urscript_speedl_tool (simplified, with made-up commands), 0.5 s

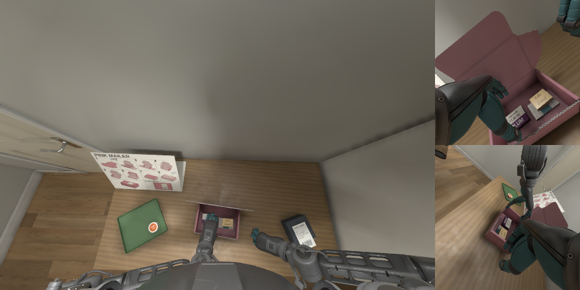R 203 777 -155, 10 99 12, -98 8 18, 25, tips 15 27 124, 20 67 125, 4 67 125, -13 68 122. L -23 827 -119, 0 100 0, -19 0 -98, 81, tips 15 1 124, 21 -95 125, 4 -95 125, -12 -96 121. Base. Head 0 69. Camera 951, 0 93 36, 100 0 0

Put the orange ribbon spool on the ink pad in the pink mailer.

right: speedl(in_tool([0.000, 0.000, 0.000, 0.00, 0.00, 0.00]), a=5)
right: rq_move(188)
right: set_thumb([0.000, 0.000, 0.000])
right: set_index([0.000, 0.000, 0.000])
right: set_middle([0.000, 0.000, 0.000])
right: set_ring([0.000, 0.000, 0.000])
left: speedl(in_tool([-0.232, 0.060, 0.013, 0.01, 0.00, 0.18]), a=5)
left: rq_move(39)
left: set_thumb([0.000, 0.000, 0.000])
left: set_index([0.000, 0.000, 0.000])
left: set_middle([0.000, 0.000, 0.000])
left: set_ring([0.000, 0.000, 0.000])
set_base([0.000, 0.000, 0.000])
set_head([0.00, 0.00])
